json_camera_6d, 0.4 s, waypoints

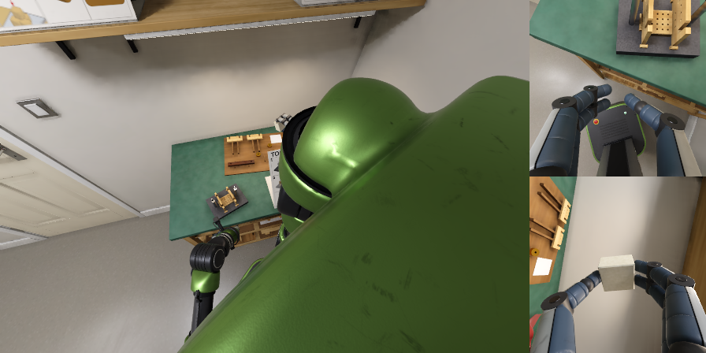R 72 -215 734, -58 -60 54, -27 -49 -83, 41, tips 0 -29 145, 12 29 147, -12 28 147. L -165 238 739, -28 17 94, 84 -43 33, 18, tips 0 18 145, 12 -17 146, -12 -17 147. Base. Head -54 57. Camera 1682, 0 -54 -84
{"right": {"position": [0.072, -0.215, 0.734], "rotation": [-0.766, 0.632, -0.122, -0.270, -0.487, -0.830], "gripper": 0.041, "thumb": [0.000, -0.029, 0.145], "index": [0.012, 0.029, 0.147], "middle": [-0.012, 0.028, 0.147]}, "left": {"position": [-0.165, 0.238, 0.739], "rotation": [-0.457, -0.889, 0.023, 0.844, -0.426, 0.327], "gripper": 0.018, "thumb": [0.000, 0.018, 0.145], "index": [0.012, -0.017, 0.146], "middle": [-0.012, -0.017, 0.147]}, "base": [0.000, 0.000, 0.000], "head": [-0.936, 1.003]}

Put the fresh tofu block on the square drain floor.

{"right": {"position": [0.015, -0.162, 0.733], "rotation": [-0.200, 0.979, 0.043, -0.502, -0.065, -0.862], "gripper": 0.026, "thumb": [0.000, -0.025, 0.145], "index": [0.012, 0.026, 0.146], "middle": [-0.012, 0.024, 0.146]}, "left": {"position": [-0.165, 0.238, 0.739], "rotation": [-0.458, -0.889, 0.023, 0.844, -0.426, 0.327], "gripper": 0.018, "thumb": [0.000, 0.018, 0.145], "index": [0.012, -0.017, 0.146], "middle": [-0.012, -0.018, 0.147]}, "base": [0.000, 0.000, 0.000], "head": [-0.936, 1.003]}
